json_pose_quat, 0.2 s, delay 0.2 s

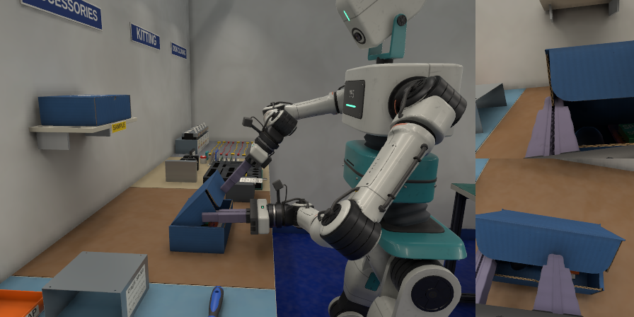R 495 -13 148, 65 0 -76, 0 -100 0, 0. L 534 103 101, 100 4 -4, 4 -100 5, 2. Base. Camera 387 946 449, 7 -97 -21, -100 -8 1
{"right": {"position": [0.495, -0.013, 0.148], "rotation": [0.000, 0.938, -0.001, 0.346], "gripper": 0.000}, "left": {"position": [0.534, 0.103, 0.101], "rotation": [0.002, 0.719, 0.033, 0.694], "gripper": 0.002}, "base": [0.000, 0.000, 0.000]}

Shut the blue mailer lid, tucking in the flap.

{"right": {"position": [0.485, -0.014, 0.153], "rotation": [0.002, 0.940, -0.001, 0.342]}, "left": {"position": [0.534, 0.104, 0.101], "rotation": [0.001, 0.724, 0.033, 0.689], "gripper": 0.000}}
